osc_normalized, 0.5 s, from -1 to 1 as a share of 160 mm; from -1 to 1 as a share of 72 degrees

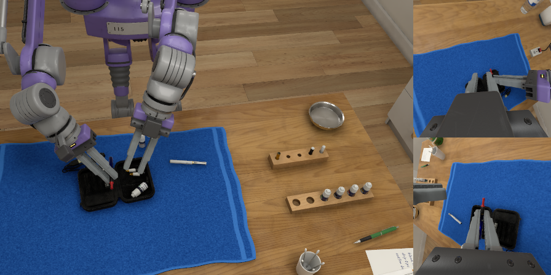R 687 -155 130, 28 50 -82, 12 -86 -49, 8. L 718 -96 202, 32 -39 -86, -28 -91 31, 20. Camera 1221 -115 946, -58 20 -79, 22 97 8

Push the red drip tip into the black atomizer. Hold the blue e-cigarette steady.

[-0.002, -0.486, -0.325, -0.251, 0.119, 0.025, 0.89, -0.049, 0.116, 0.030, 0.046, 0.041, -0.001, 0.50]
